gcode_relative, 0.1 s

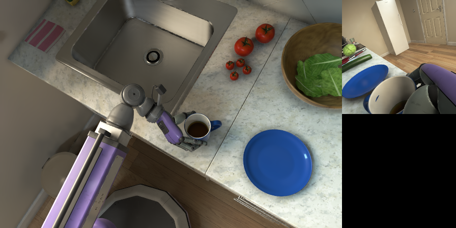R 318 -469 62, -8 -83 -55, -100 9 0, 72, tips 15 0 123, 20 90 123, 4 84 123, -13 85 120, -28 84 106. Camera 119 -431 858, 33 4 -94, -24 -96 -13

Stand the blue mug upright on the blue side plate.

G91 G1 X3.0 Y0.3 Z11.5 A0.0 B0.0 C0.0 S57.0
